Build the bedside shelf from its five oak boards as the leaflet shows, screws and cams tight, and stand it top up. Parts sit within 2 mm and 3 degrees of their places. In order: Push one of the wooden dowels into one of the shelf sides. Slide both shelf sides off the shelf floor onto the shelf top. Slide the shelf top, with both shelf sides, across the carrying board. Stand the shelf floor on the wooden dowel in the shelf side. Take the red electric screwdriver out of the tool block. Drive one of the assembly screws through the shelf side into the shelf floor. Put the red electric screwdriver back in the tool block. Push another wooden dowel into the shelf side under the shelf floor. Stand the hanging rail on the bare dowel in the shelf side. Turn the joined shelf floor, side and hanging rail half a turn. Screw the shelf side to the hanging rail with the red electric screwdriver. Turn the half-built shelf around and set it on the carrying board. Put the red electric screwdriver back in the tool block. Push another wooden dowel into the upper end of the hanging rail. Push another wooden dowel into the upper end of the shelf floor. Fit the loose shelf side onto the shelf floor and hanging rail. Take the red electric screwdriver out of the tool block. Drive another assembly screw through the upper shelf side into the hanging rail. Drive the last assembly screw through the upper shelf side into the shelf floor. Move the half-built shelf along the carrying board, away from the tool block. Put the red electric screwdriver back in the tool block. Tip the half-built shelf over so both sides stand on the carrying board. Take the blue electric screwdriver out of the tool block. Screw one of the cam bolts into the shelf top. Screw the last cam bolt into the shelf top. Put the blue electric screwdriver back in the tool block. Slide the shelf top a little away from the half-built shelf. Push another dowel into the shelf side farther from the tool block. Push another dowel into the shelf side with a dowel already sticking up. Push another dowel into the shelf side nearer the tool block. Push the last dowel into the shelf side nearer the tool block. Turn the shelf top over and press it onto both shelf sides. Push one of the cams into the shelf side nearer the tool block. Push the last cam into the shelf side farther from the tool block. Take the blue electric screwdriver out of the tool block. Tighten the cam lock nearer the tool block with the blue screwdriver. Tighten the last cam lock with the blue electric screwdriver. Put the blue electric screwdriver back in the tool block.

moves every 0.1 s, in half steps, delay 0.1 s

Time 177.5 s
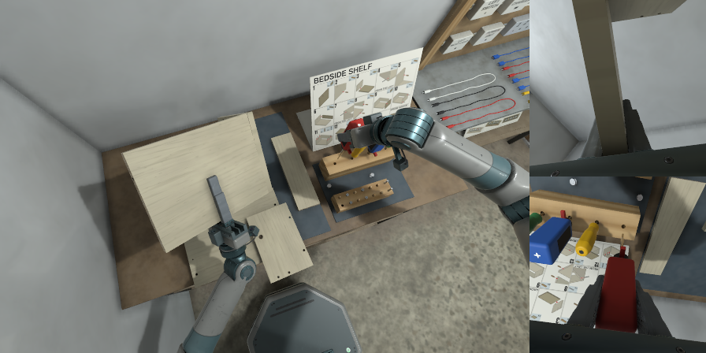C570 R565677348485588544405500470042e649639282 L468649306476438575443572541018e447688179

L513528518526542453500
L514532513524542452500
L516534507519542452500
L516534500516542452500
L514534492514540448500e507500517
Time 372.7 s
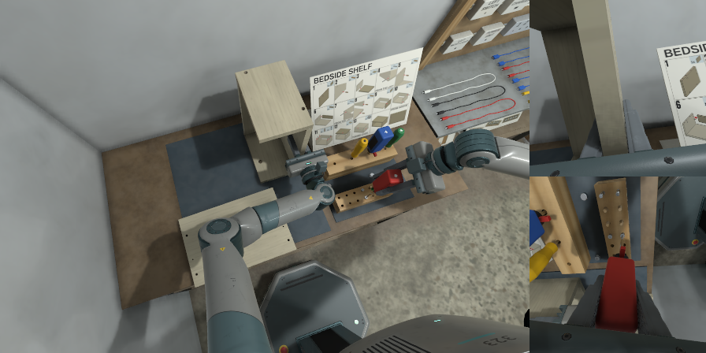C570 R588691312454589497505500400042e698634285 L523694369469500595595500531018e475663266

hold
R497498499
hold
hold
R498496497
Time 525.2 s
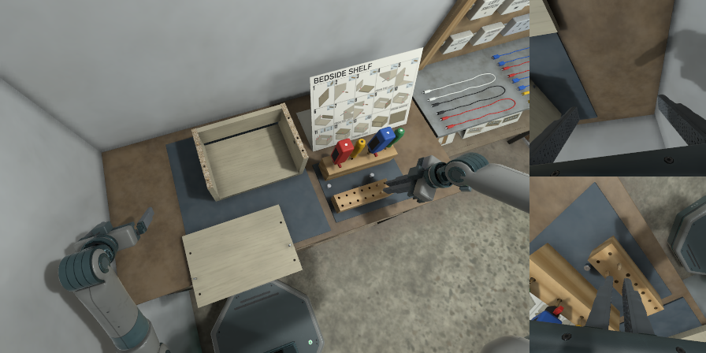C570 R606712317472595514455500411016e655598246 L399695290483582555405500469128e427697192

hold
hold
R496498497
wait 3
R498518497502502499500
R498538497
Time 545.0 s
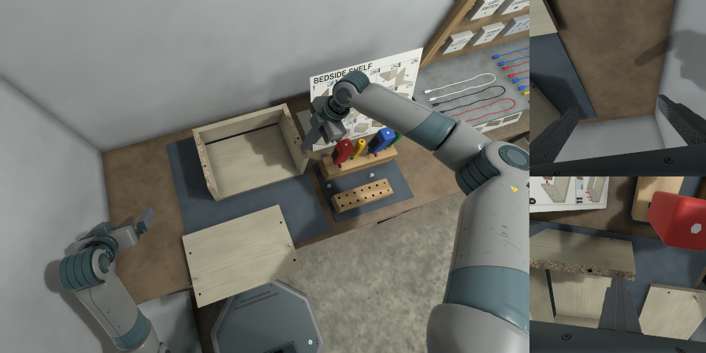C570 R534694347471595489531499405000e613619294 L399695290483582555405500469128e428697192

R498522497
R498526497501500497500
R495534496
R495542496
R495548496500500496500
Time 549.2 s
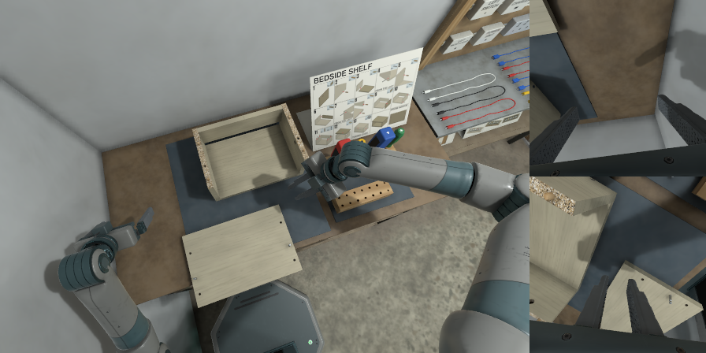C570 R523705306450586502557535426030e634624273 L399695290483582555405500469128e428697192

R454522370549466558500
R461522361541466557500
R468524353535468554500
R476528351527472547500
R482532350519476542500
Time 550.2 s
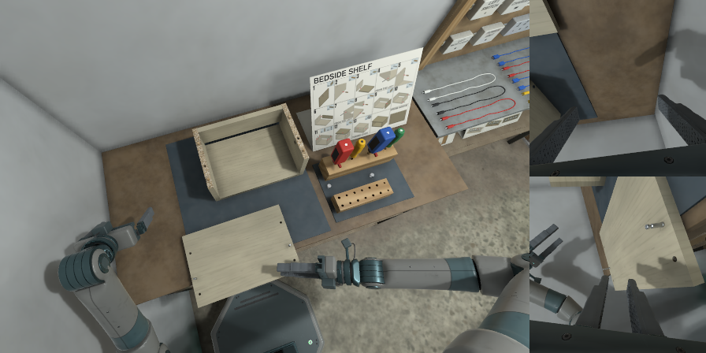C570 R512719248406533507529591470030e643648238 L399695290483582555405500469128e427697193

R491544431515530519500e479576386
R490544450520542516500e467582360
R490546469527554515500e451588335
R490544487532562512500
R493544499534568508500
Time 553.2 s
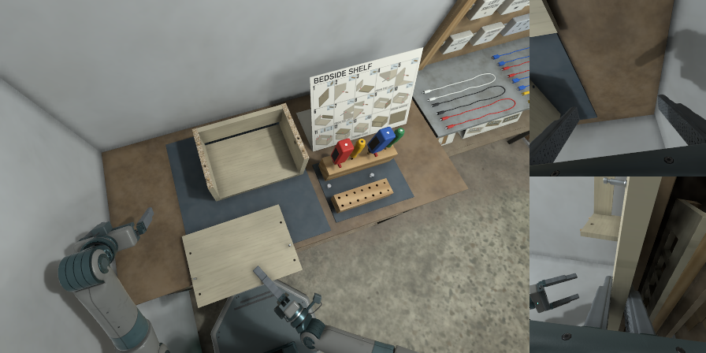C570 R493736254432500573500600500018e606686189 L399695290483582555405500469128e427697193

hold
R500476500
R500450500e522484490
R500418500e531478482
R501398497505500509500
R500388504506500527500
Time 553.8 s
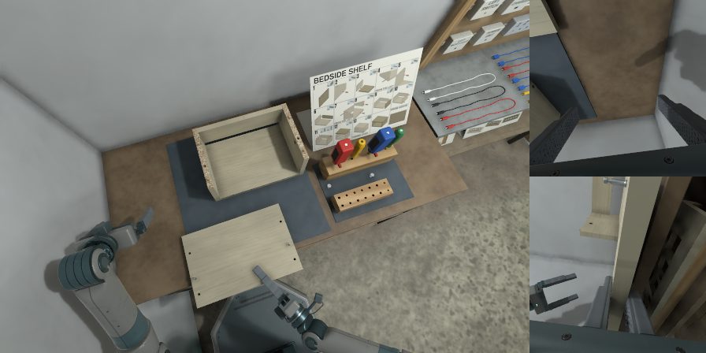C570 R493728254431505572503600496018e611683184 L399695290483582555405500469128e427697193

R499392510501498543500
R499402519497496559500
R500410521493492568500e506510588
R501418522492490571500e497514589
R503420521492490571500e489516578
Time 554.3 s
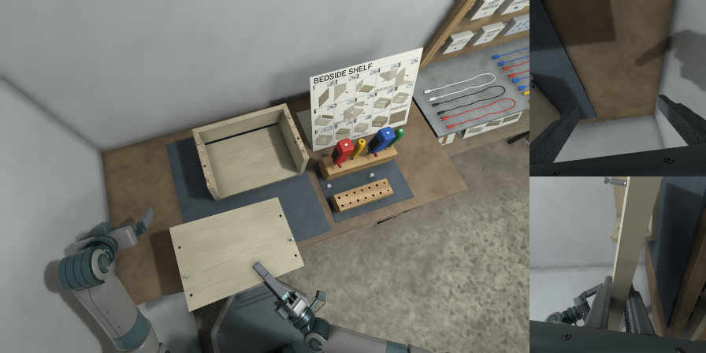C570 R493708257432483571467594491018e614683196 L399695290483582555405500469128e427697193

R505422520489490570500
R509422520489490570500
R511424519489490570500
R513428518492490571500
R515432519489488570500e462522538
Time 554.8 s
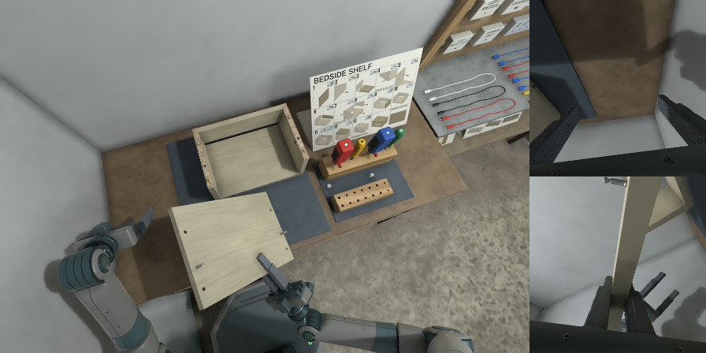C570 R495692262443458570425562477018e609686205 L399695290483582555405500469128e428697193

R515436519489488570500e461520536
R517440522488488569500e461520533
R516444525491488569500
R516450528491486569500
R513456532490486568500
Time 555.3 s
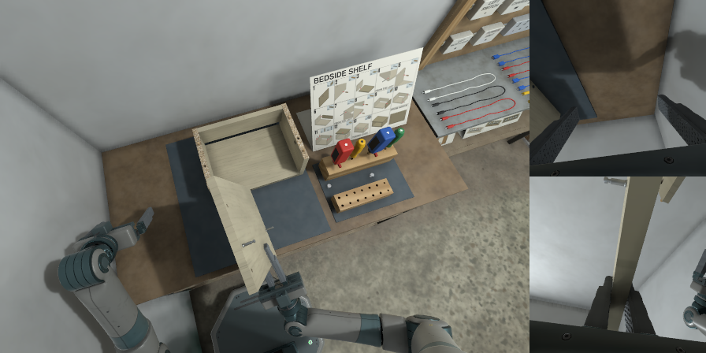C570 R499680268465442573407512465018e600691211 L399695290483582555405500469128e428697193

R512460537487484567500
R509464541487484567500e452516529 L501498502501502502460
R508470546487484567500e452514534 L509500520504506503460
R505474550486484565500e451514535 L518504547507510505460
R502478556485484563500e453512531 L531508584511518508460
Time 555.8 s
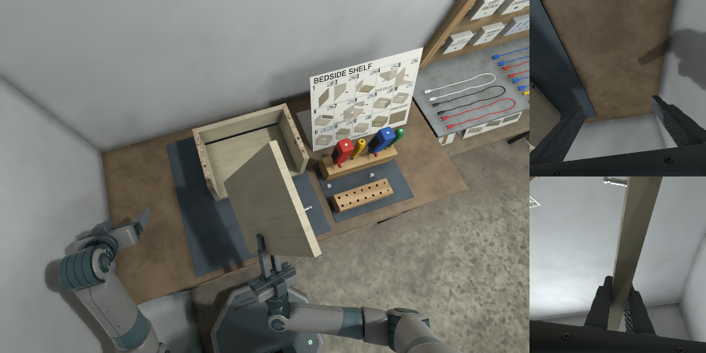C570 R501674277489441580420458458018e590695215 L399695292483581556404500471085e428697193

R499480560483484564500e455512530 L540508611515524510460
R495484565482484563500e455510530 L542500632516530512460
R491488569480484562500e456508532 L543490641515532510460
R485496580476486559500e455506534 L540472645514532508485
R478502591472488557500e450506537 L537456642510530506500
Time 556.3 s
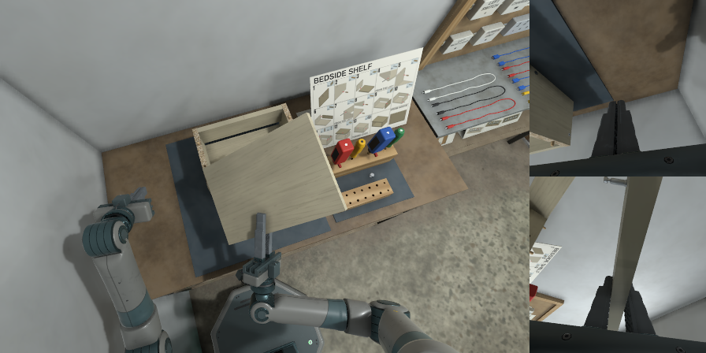C570 R500672292505458591456417464018e580697219 L407696318489575566401494490000e426693207

R469514607469490552500e439506543 L530438635504528500500
R462522620466494549500e430504551 L525420626497528495500
R458532629465500540500e421500559 L524404613489526488500
R456534626469504531500e415496561 L531392595479526482500
R462534608482504517500e432492559 L556392558467530475500
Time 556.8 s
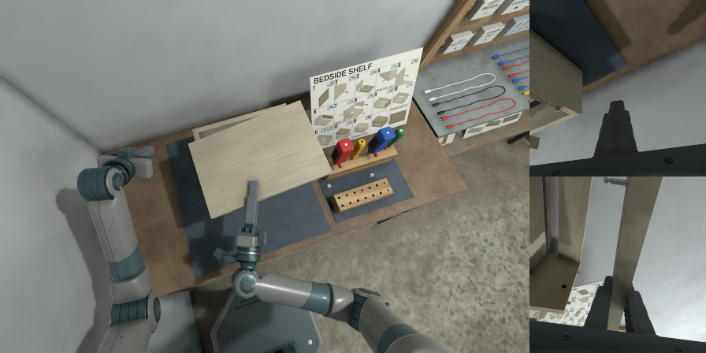C570 R492679317511494599494400494018e563698228 L413682347505576565401497511000e419674236

R470528586493502508500e452490553 L585398521458534471500
R480524566e470490544 L616430478464536481500
R485518550e479490537 L636464451477538497500
R493510532508500498500e487494526 L638498439493540513500
Re494496517 L628510442505540520500
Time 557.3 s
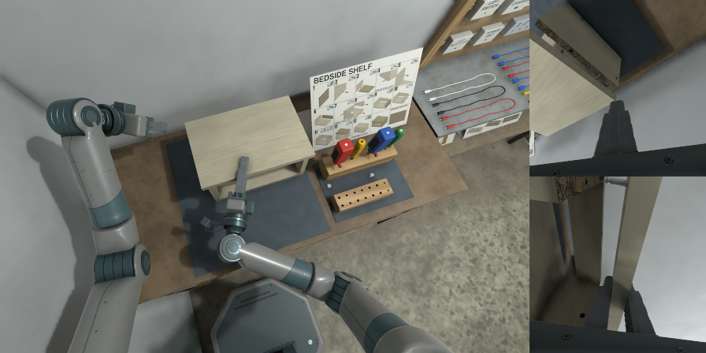C570 R486687334512504599501400504018e556696236 L435667348529586541407515534000e423660252

L604516453508534523500
L579514465509526520500
R499492498510500497500 L547508478
L522502490503508505500
R499492498511500499500 L506498494
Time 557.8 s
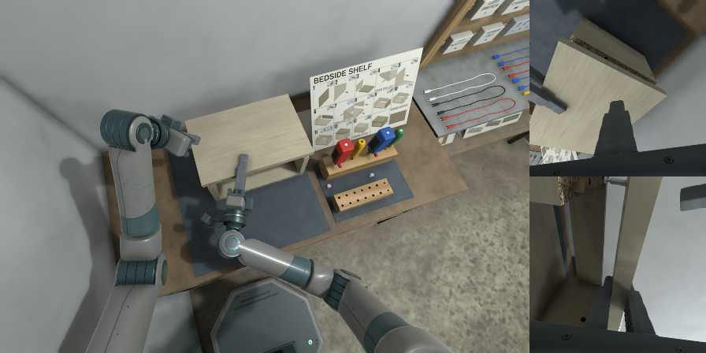C570 R486687336512503599500400503018e555696237 L454670341524588540415500553000e429665249

hold
R501490497511500499500
hold
hold
hold
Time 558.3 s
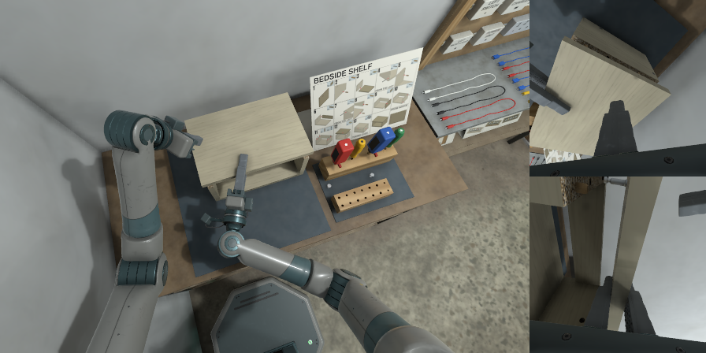C570 R486687336512501599500400501018e556696237 L454670341525588540416500554000e429665249

hold
R502490495
R502488495
hold
hold
R501490497
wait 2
R503502498509500500500
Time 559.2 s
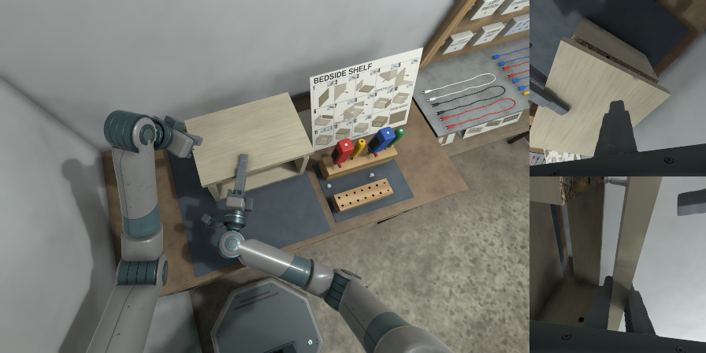C570 R486687336512501599500400501018e556696237 L454670341525588540416500554000e429665249

R504514500
R503514498
hold
R501494497
hold
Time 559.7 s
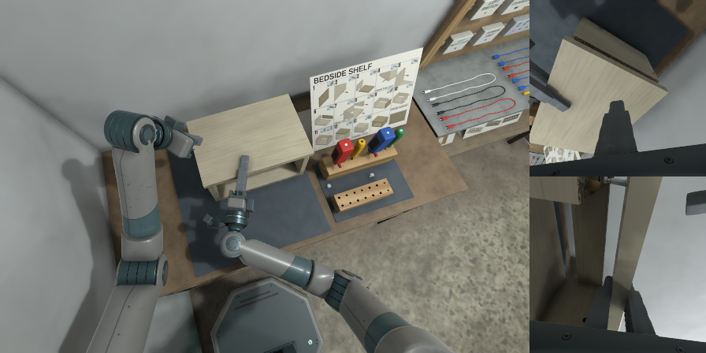C570 R487690336512500599500400500018e556696236 L454670341525588540416500554000e429665249

hold
R501490497508502498500
hold
R501490497
R503492496508500498500
R503492496
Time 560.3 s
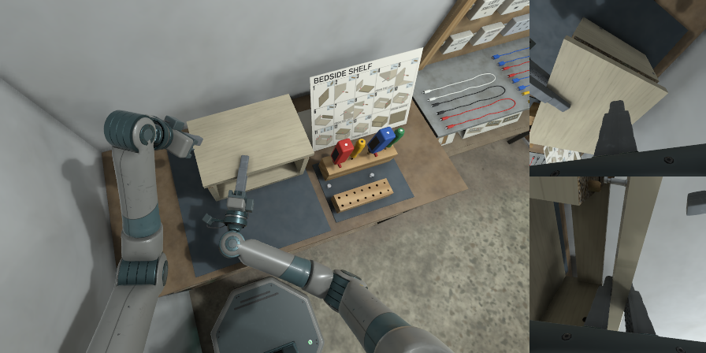C570 R487690336513500599499400500018e556696236 L454670341525588540416500554000e429665249

hold
hold
R498492497
hold
R498492497506500499500
R501492497
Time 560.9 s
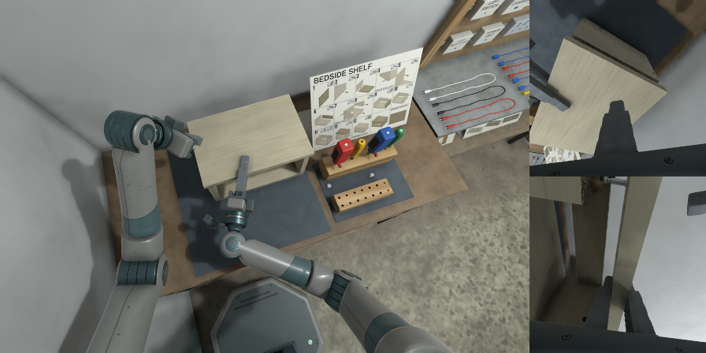C570 R487690336513500599499400500018e556696236 L454670341525588540416500554000e429665249

hold
R501492497507500501500
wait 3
R503490496
hold
hold
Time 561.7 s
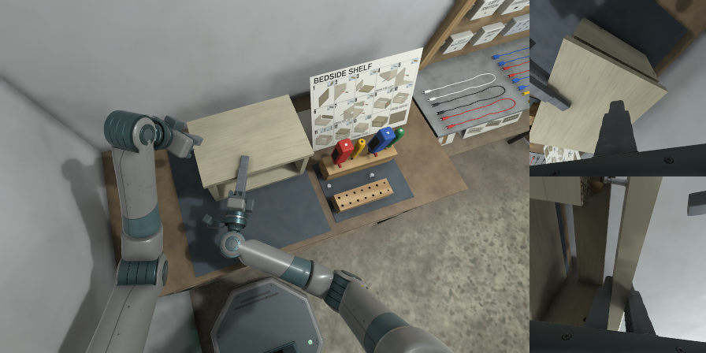C570 R487690336513501599500400501018e556696236 L454670341525588540416500554000e429665249

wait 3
R501492497
hold
hold
R503494496
R501498497
R501502497
R501504497
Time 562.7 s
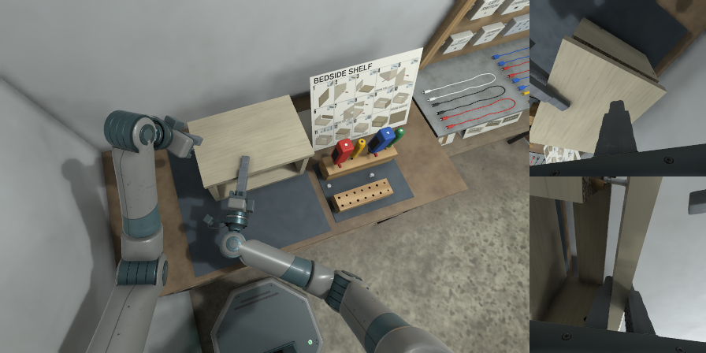C570 R487691336513500599500400501018e556696236 L454670341525588540416500554000e429665249

R501506497
R501508497
R501512497
R501512497 L501498497
R501508497
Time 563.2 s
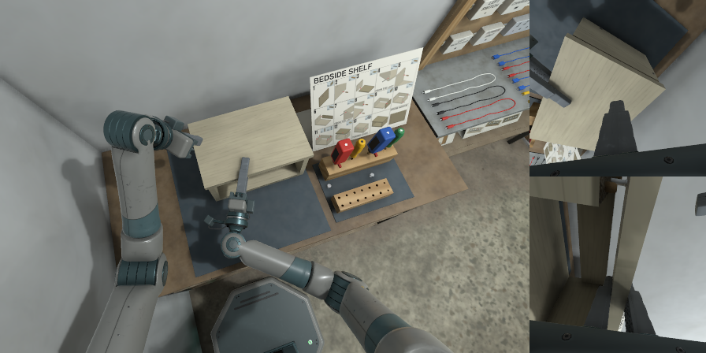C570 R487694336513500599500400500018e556697235 L454670341525588540416500554000e429664249

hold
hold
hold
hold
R503498496497500499522
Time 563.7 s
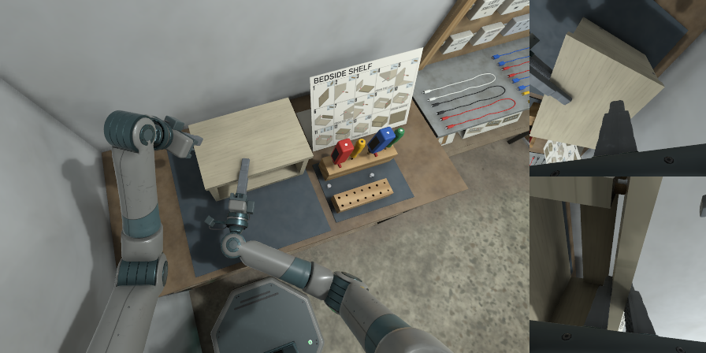C570 R487695336513499599500400499018e556697235 L454670341525588540416500554000e429664249

hold
hold
hold
hold
hold
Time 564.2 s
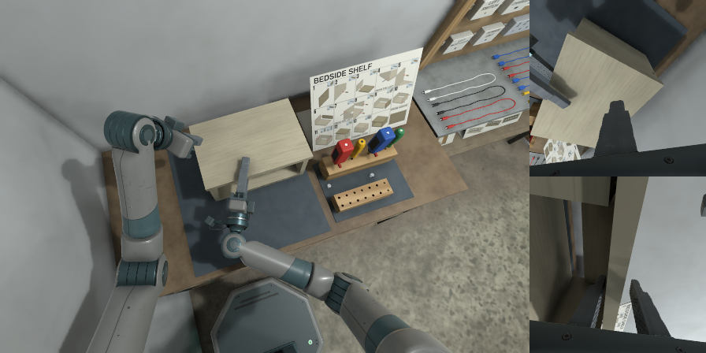C570 R487695336513501599499400501040e557697235 L454670341525588540416500554000e429664249

hold
hold
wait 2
R500500500
R500502500e500496509
Re500496509
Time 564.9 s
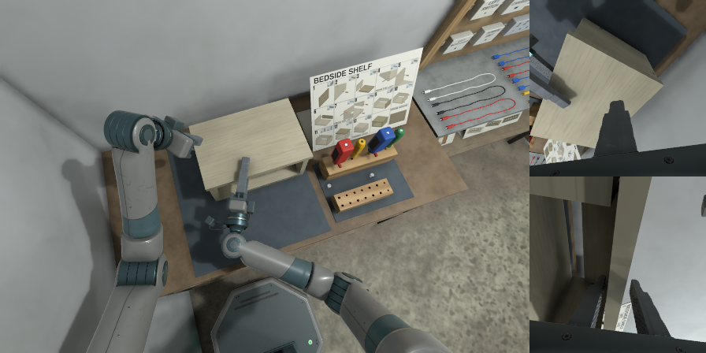C570 R487696336513501599499400501040e557697235 L454670341525588540416500554000e429664249

hold
hold
R497496474 L499514507498504501500
R494496448 L499530514492508502500
R489498419 L498554513483510507500
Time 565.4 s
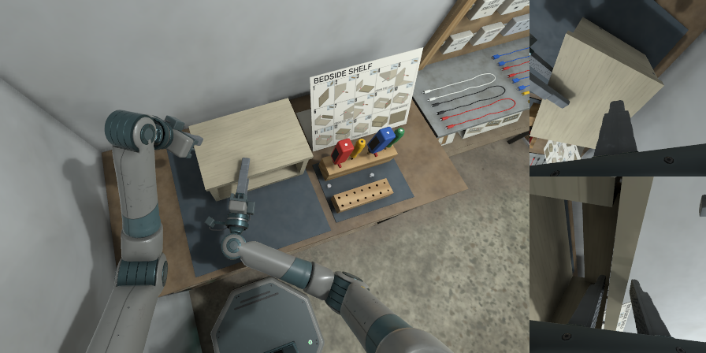C570 R487696332512501599499400501040e557697233 L454672342525589538417500555000e429664250

R488500406e498512448 L498568501476506511500
R486498398e499512445 L503562489477496515500
R491494399503496498500e513510449 L506544483479490519500
R510478423507476492500e579500474 L506520485487490514500
R531460453511452482500e656480508 L501506490493494508500
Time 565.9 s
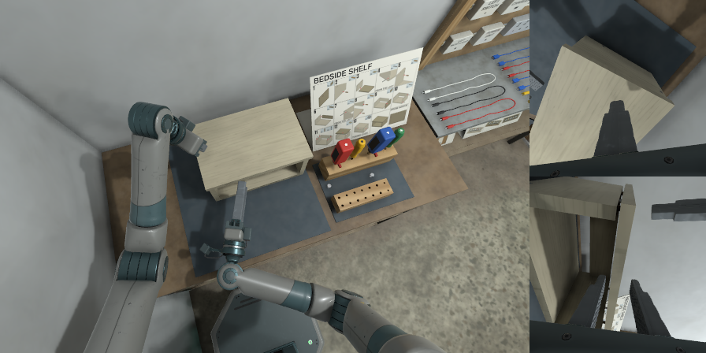C570 R485695312508500600498400500040e561699222 L454684341515596523416501554000e431661253

R547448482515434473500e707460521
R551444501520428466460e718438524
R547442517523428459500e711412553
R538442531523428455500e697382593
R528448551522432449500e673358628
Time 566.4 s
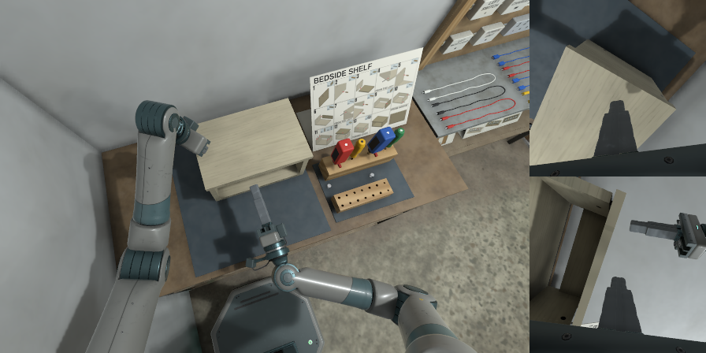C570 R495683313457492590477405481000e605685231 L455684341514597522415500553000e431660253

R525456569521436444500e645342639
R524466587522438442500
R525472601519440441500
R530480607516442438500
R536486608516444438500
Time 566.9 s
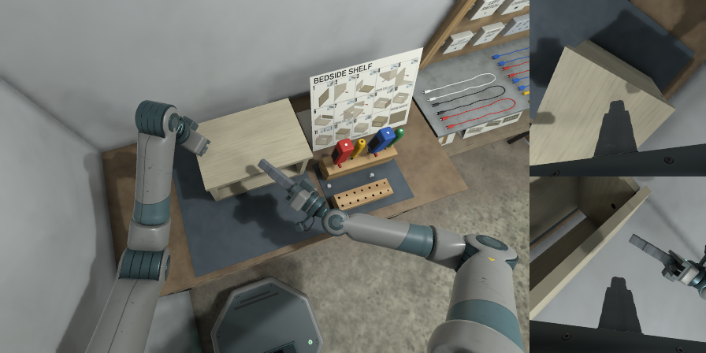C570 R499677332421507560456425451000e629651259 L454684341514597522415500553000e431660253

R543494600514448439500
R547500588514452439500
R550506577515454437500e487410571
R556512567516456434500e477426566
R557518557516460427500
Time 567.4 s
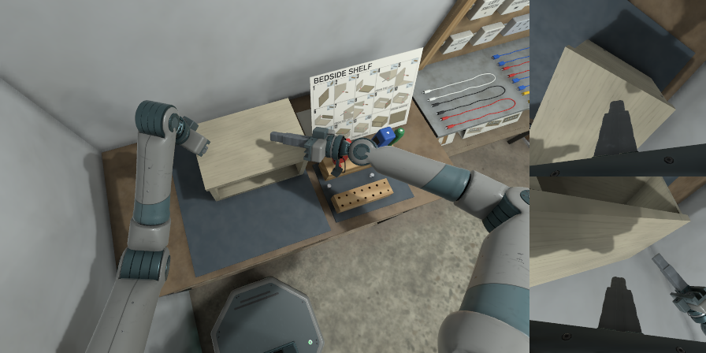C570 R509678351414541532451455425000e630628276 L454684341514597522415500553000e431660253

R557518548517464424500
R556518542516466422500
R557518537513468421500
R552514531510474428500
R541510523508480441500
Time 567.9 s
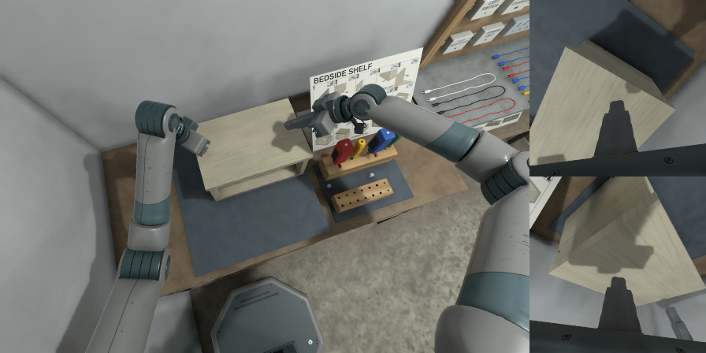C570 R522682361442579519458491410000e621615289 L454684341514597522415500553000e431661253

R526506513504488459500
R512502505
hold
R500498496501498497500
L501498497
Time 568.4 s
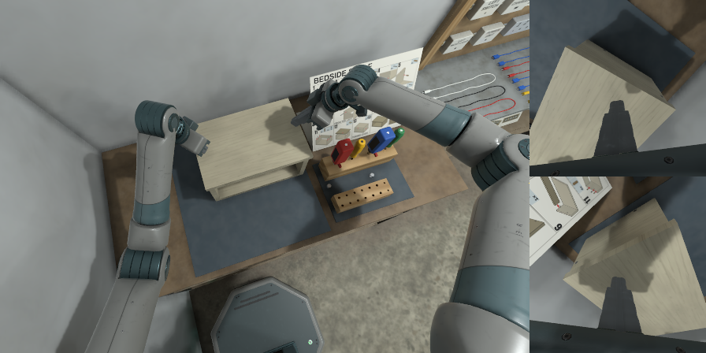C570 R526683364456588518462500407000e617612293 L454684341514597522415500553000e431661253

hold
hold
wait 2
R495496496
hold
hold
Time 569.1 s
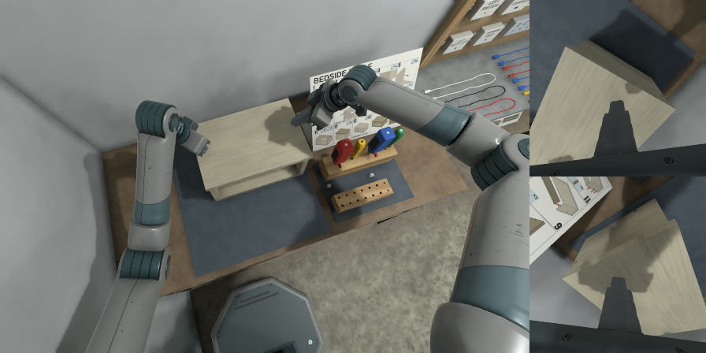C570 R525683363456588518463500407000e616612293 L454684341514597522415500553000e431661253

hold
R499516498 L498516497
R499532498500502500500 L498534497
R499546498 L498546497
R499544498 L496544497
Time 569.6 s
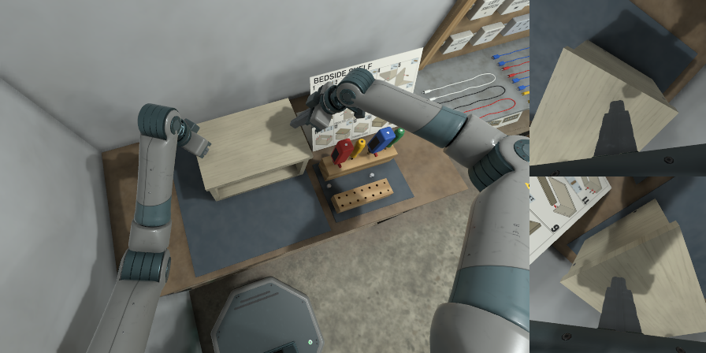C570 R525688363456588518462500407000e616614293 L454689341514597522415500553000e431662251

R497536499499500498500e487512505 L498536497
R496528497 L499528498
R496522497 L499524498
R496524497 L499526498
R496534497499500498500 L500536500
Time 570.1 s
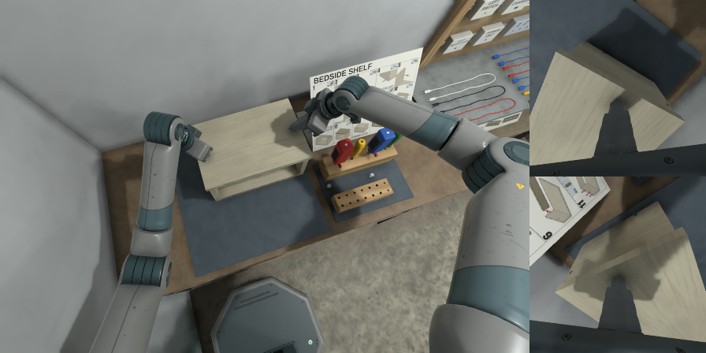C570 R525693364456588518462501408000e614616294 L454694341514596523415499553000e431664250

R495540498 L500542500
R495546498 L501548502
R493552499 L501554502
L501554502
R493550499495500496500 L501554502496500497500
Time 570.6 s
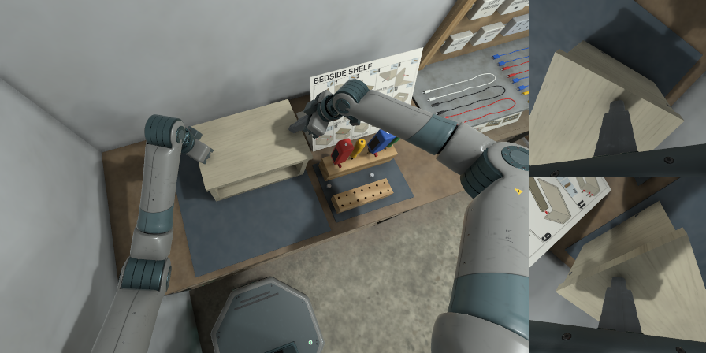C570 R525694364456588520462502408000e613617294 L454694341513596524415498553000e431664250

hold
hold
hold
R495536498496498497500 L500540500
R496522497497500499500 L500524500497500499500
R496508497500500500500 L499510498
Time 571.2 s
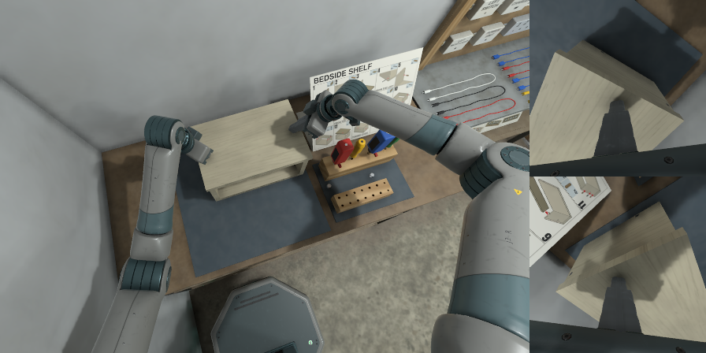C570 R525694364457588520462502408000e613617294 L454694341514596524415499553000e431664249

R498492497 L498494497502500499500
R498468497 L498470497
R498446497 L498446497
R500432491501498502500 L501434493500500500500
R502442487498498501500e505474502 L501444490496500500500
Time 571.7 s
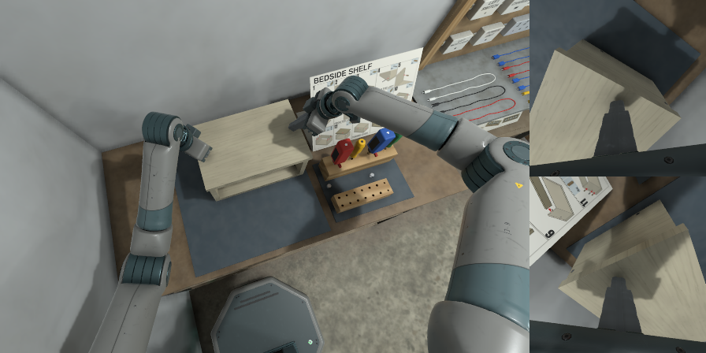C570 R524689365457588520461502408000e616614293 L454690342514596524415499553000e430663250

R501464490e497482506 L501466493
hold
R499498498 L497498499497500499500
hold
R498498497
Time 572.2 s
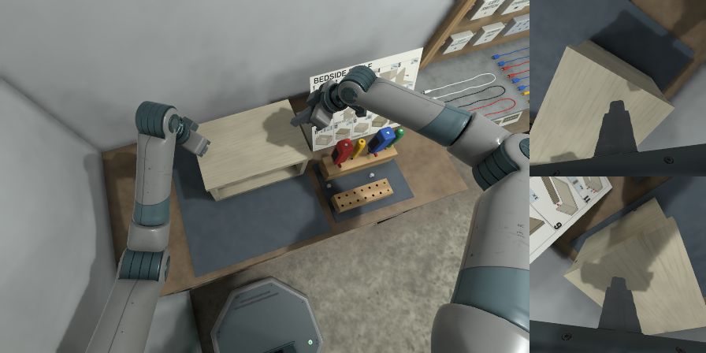C570 R525683363456588519462501407000e617611293 L454684341514597522415500553000e431660253

R499500494 L500502496
R500516496498500501500 L500518496
R501536497497500499500 L500538496
R499548498 L498548497
R497548499 L497546499
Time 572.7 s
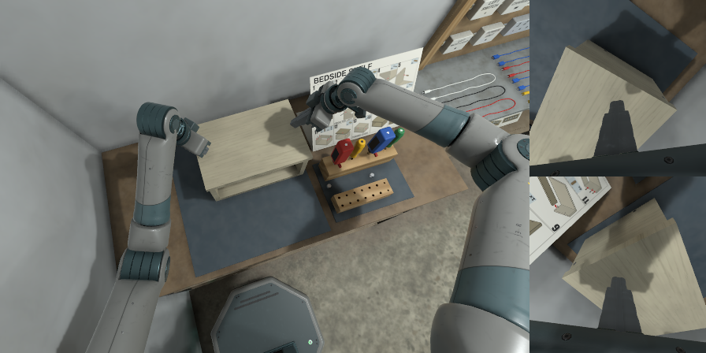C570 R525687363456588518462500407000e616613294 L455688341514597522415500553000e431662251

R495538498 L499538498
R496530497 L499532498503502501500
R496526497499500498500 L501528497
R496526497 L499526498
R495530498 L501536497
